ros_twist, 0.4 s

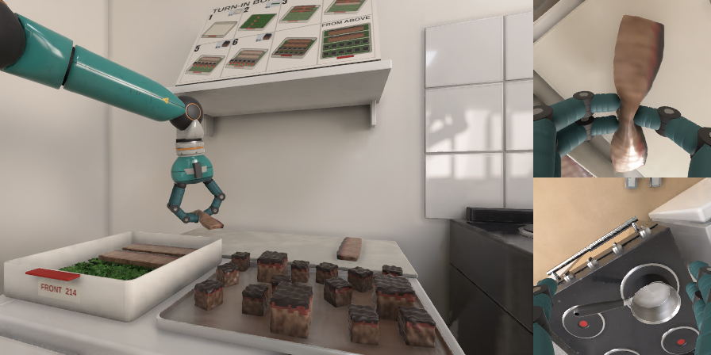R 389 -204 1169, 0 0 -100, 0 100 0, 126, tips 0 -75 146, 12 74 147, -12 74 147. L 463 595 912, 18 8 -98, 96 -21 16, 10, tips 0 18 130, 12 -10 131, -12 -10 131. Base. Head 46 0. Camera 161 65 1007, 70 72 0, 72 -70 0

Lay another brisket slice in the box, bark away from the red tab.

right_twist: {linear: {x: 0.000, y: 0.000, z: 0.000}, angular: {x: 0.00, y: 0.00, z: 0.00}}
right_gripper: {position: 0.126}
right_thumb: {thumb_x: 0.000, thumb_y: 0.000, thumb_z: 0.000}
right_index: {index_x: 0.000, index_y: 0.000, index_z: 0.000}
right_middle: {middle_x: 0.000, middle_y: 0.000, middle_z: 0.000}
left_twist: {linear: {x: -0.036, y: -0.019, z: 0.018}, angular: {x: -0.20, y: -0.14, z: 1.24}}
left_gripper: {position: 0.008}
left_thumb: {thumb_x: 0.000, thumb_y: 0.000, thumb_z: 0.000}
left_index: {index_x: 0.000, index_y: 0.000, index_z: 0.000}
left_middle: {middle_x: 0.000, middle_y: 0.000, middle_z: 0.000}
cmd_vel: {linear: {x: 0.000, y: 0.000}, angular: {z: 0.000}}
head: {pan: 0.00, tilt: 0.00}
